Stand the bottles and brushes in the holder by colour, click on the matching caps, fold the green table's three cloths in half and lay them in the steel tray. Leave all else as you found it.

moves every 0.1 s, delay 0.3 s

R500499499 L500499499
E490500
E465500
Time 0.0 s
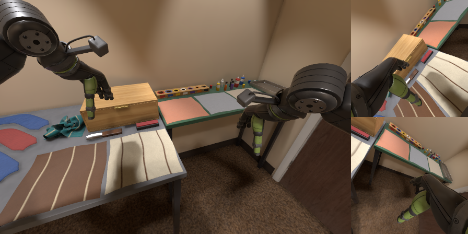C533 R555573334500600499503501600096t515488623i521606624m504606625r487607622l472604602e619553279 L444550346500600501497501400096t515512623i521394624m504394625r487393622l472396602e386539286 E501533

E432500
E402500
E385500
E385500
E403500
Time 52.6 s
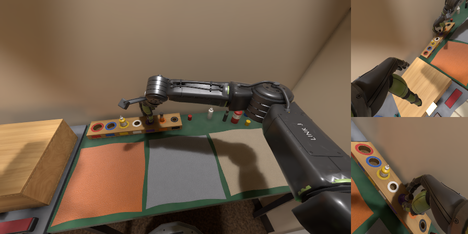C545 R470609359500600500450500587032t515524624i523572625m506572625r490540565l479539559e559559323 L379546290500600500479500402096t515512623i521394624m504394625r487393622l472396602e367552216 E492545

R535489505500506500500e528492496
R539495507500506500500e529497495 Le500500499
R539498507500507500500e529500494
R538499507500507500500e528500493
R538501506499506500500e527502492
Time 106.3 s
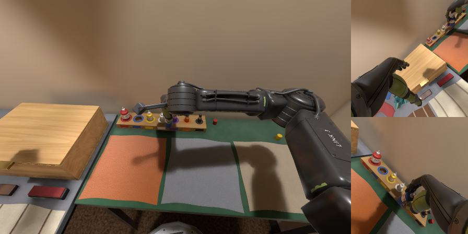C545 R490599347497599513476487596022t516527624i524563625m507566625r490543556l478542551e577562319 L378547290500600500479500402096t515512623i521394624m504394625r487393622l472396602e367553216 E492545

R462497506
R463499509
R467500515501499501500
R474501521e473496499
R483503526 Le500500500
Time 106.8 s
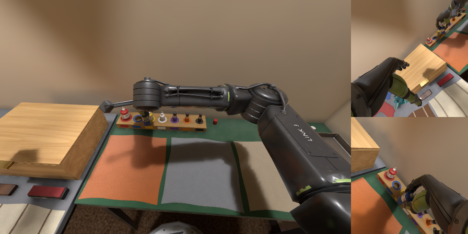C545 R467598350497599513470487595022t516527624i524563625m507566625r490543556l478542551e556560323 L379546290500600500479500402096t515512623i521394624m504394625r487393622l472396602e367552216 E492545

R492505528
R498508522
R502512512
R502508504
hold
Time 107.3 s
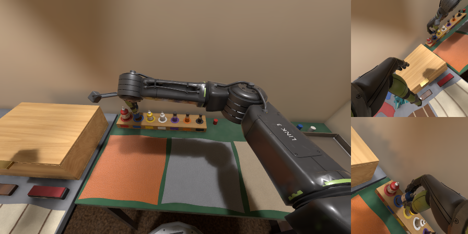C545 R456601363496599513469486594022t516527624i524563625m507566625r490543556l478542551e544559322 L379546290500600500479500402096t515512623i521394624m504394625r487393622l472396602e367552216 E492545

R501500499
hold
Rt500514496m499491496
hold
hold
R502498498
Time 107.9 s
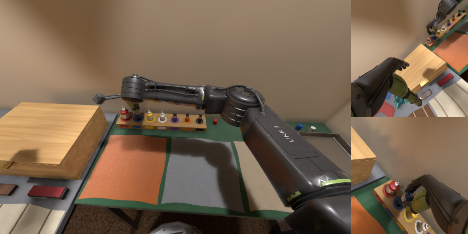C545 R456604365496599513469486594022t516527624i524563625m507566625r490543556l478542551e543561322 L379546289500600500479500402096t515512623i521394624m504394625r487393622l472396602e367552216 E492545

hold
R502498499
hold
hold
R500501499497500498500
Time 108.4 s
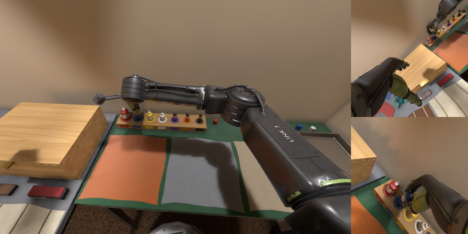C545 R457604364496599513469486594022t515527624i524563625m506565625r490543556l478542551e543561322 L379546290500600500479500402096t515512623i521394624m504394625r487393622l472396602e367552216 E492545

R499502499494500497500
R499501499
R501501499
R502501499499500500500
hold
hold
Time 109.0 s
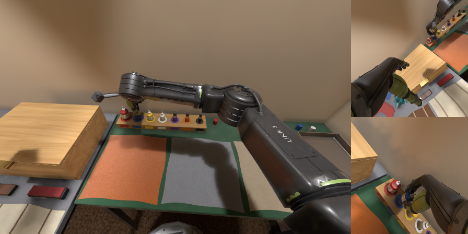C545 R456605364499600508469492595022t515527624i524563625m506565625r490543556l478542551e541561322 L379546290500600500479500402096t515512623i521394624m504394625r487393622l472396602e367552216 E492545

hold
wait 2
R501500499
R501502499
R501505499
R501506499
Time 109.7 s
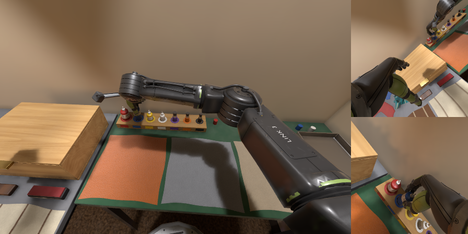C545 R456606364499600507469493595022t515527624i524563625m506565625r490543556l478542551e541561322 L379546290500600500479500402096t515512623i521394624m504394625r487393622l472396602e367552216 E492545

R501506499
R501506499
R501505499
R501504499
hold
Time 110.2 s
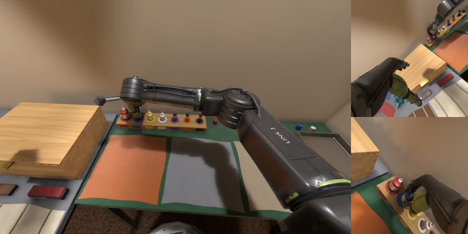C545 R456609364499600507469493595022t515527624i524563625m506565625r490543556l478542551e541563322 L379546290500600500479500402096t515512623i521394624m504394625r487393622l472396602e367552216 E492545

hold
hold
Rt499507499i499498500m500496499
Rt500499500i500499500m500499500
Rt500498500i500502500m500502500
Rt500496500i500504500m500504500
